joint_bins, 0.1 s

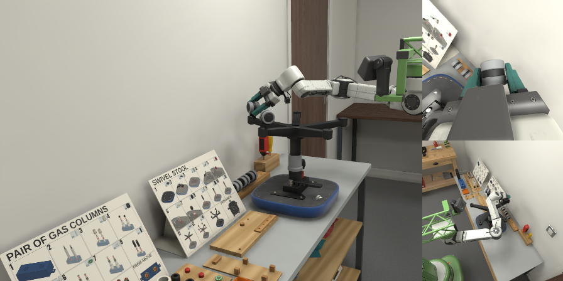R joints 26 93 -82 107 47 -76 22, 976 222 421, 77 21 -61, 61 -53 59, 55. Torso joints 401. Base. Camera 181 1740 729, 55 -80 -25, -83 -55 -6

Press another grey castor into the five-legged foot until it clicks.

128 127 127 128 127 129 128 122 128 128 128 128
